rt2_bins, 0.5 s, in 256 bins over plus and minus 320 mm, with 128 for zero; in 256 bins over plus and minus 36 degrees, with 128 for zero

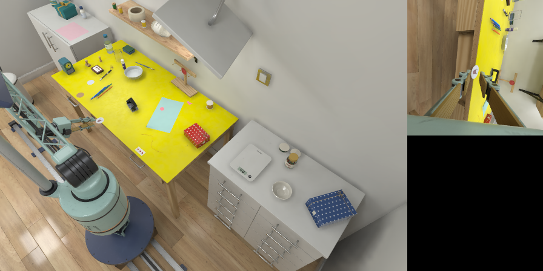R 531 255 34, 72 -49 -49, 41 -28 87, 30. Base. Camera -473 -660 1445, 58 7 -81, 14 -99 1

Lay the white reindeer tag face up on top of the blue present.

0 133 125 118 87 71 134 212 128 128 128
